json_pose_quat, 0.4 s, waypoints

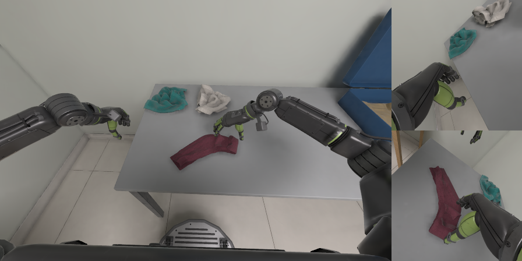R 484 -131 843, -2 -5 -100, 24 97 -5, 94, tips 15 -8 124, 21 102 125, 4 101 125, -12 102 122, -27 100 105. L 459 302 899, 0 0 -100, -100 9 0, 51, tips 15 -14 124, 21 -80 125, 4 -80 125, -13 -80 122, -28 -83 110. Base. Head 1 50. Camera 99 3 1332, 64 2 -77, 3 -100 0
{"right": {"position": [0.484, -0.131, 0.843], "rotation": [0.008, -0.122, -0.992, 0.026], "gripper": 0.094, "thumb": [0.015, -0.008, 0.124], "index": [0.021, 0.102, 0.125], "middle": [0.004, 0.101, 0.125], "ring": [-0.012, 0.102, 0.122], "little": [-0.027, 0.100, 0.105]}, "left": {"position": [0.459, 0.302, 0.899], "rotation": [0.000, -0.675, 0.738, 0.002], "gripper": 0.051, "thumb": [0.015, -0.014, 0.124], "index": [0.021, -0.080, 0.125], "middle": [0.004, -0.080, 0.125], "ring": [-0.013, -0.080, 0.122], "little": [-0.028, -0.083, 0.110]}, "base": [0.000, 0.000, 0.000], "head": [0.026, 0.872]}

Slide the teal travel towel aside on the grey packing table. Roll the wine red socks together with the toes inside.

{"right": {"position": [0.484, -0.133, 0.837], "rotation": [0.002, -0.122, -0.993, -0.003], "gripper": 0.095, "thumb": [0.015, -0.011, 0.123], "index": [0.021, 0.104, 0.125], "middle": [0.004, 0.104, 0.125], "ring": [-0.012, 0.105, 0.122], "little": [-0.028, 0.103, 0.103]}, "left": {"rotation": [0.000, -0.677, 0.736, 0.002], "gripper": 0.052, "index": [0.021, -0.079, 0.125]}}
